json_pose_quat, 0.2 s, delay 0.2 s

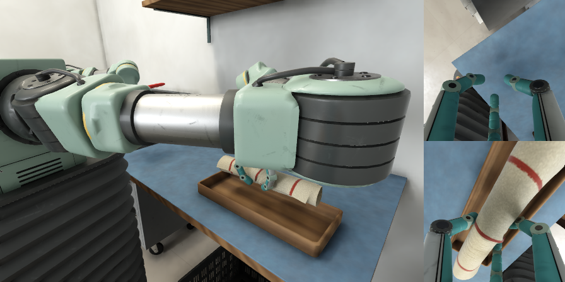R 357 -434 85, 13 -4 -99, -96 25 -14, 49, tips 0 -40 147, 21 19 144, -22 20 144. L 454 120 100, 0 0 -100, 96 -28 0, 40, tips 0 28 146, 24 -14 146, -24 -14 146. Base. Camera -137 -584 368, 81 48 -33, 50 -86 -3
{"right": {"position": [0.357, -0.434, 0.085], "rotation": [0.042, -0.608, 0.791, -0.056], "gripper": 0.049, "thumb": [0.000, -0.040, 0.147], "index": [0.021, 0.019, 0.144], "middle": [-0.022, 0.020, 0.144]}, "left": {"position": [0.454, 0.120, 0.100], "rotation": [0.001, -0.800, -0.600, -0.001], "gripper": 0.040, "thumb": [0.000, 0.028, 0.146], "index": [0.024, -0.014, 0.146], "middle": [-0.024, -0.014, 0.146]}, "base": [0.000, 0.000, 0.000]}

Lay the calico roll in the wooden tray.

{"right": {"position": [0.356, -0.434, 0.058], "gripper": 0.034, "thumb": [0.000, -0.019, 0.141], "index": [0.012, 0.007, 0.139], "middle": [-0.012, 0.007, 0.139]}, "left": {"middle": [-0.025, -0.014, 0.147]}}
